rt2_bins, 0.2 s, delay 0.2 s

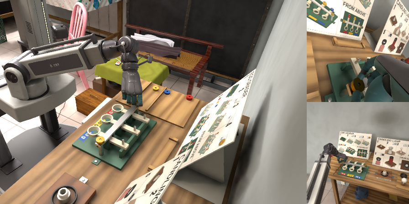R 598 112 71, 1 0 -100, 72 -69 0, 3, tips 17 32 104, 22 67 106, 6 33 77, -8 29 71, -16 30 61. Base. Camera 1022 -487 658, -39 69 -61, 83 55 9

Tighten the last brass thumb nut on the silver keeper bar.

0 128 130 128 129 127 104 255 129 127 129 128 128 128 128 128 127 128 128 127 128 129 127 128 128 128
